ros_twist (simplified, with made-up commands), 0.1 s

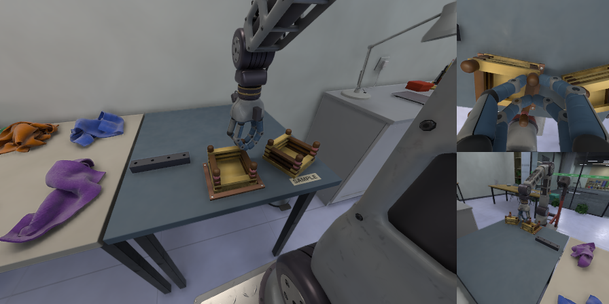R 686 -26 90, 0 0 -100, 11 -99 0, 16, tips 18 -15 147, 18 16 146, -18 6 143, -18 -7 143. Base. Head -20 39. Camera 330 161 375, 73 -27 -63, -34 -94 0

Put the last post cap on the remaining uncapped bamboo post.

twist: {linear: {x: 0.000, y: 0.002, z: -0.015}, angular: {x: 0.00, y: 0.00, z: 0.00}}
gripper: {position: 0.001}
thumb: {thumb_x: 0.000, thumb_y: 0.000, thumb_z: 0.000}
index: {index_x: 0.000, index_y: 0.000, index_z: 0.000}
middle: {middle_x: 0.000, middle_y: 0.000, middle_z: 0.000}
ring: {ring_x: 0.000, ring_y: 0.000, ring_z: 0.000}
cmd_vel: {linear: {x: 0.000, y: 0.000}, angular: {z: 0.00}}
head: {pan: 0.00, tilt: 0.00}
